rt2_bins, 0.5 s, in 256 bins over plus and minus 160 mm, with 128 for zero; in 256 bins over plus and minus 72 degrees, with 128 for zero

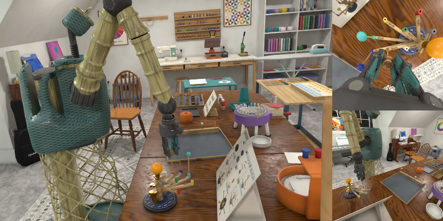R 430 -523 961, 0 0 -100, -97 -23 0, 28. Base. Camera 132 -1646 1560, 24 92 -32, 96 -27 -8

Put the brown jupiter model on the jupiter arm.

0 128 128 123 128 128 128 255 128 128 128
